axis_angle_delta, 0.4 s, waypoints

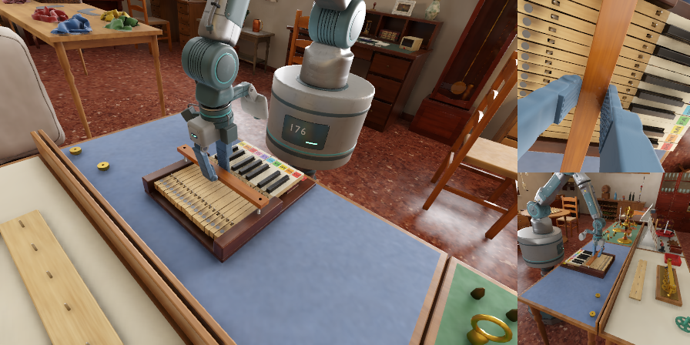R 475 -125 817, -12 4 -99, -94 32 13, 27. Base. Camera 920 119 1196, -76 -25 -60, -39 92 10

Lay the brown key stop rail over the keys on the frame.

position: 0.0 0.0 -1.6; rotation: -0.68 -0.73 0.03 0.3; gripper: 0.0
base: 0.0 0.0 0.0
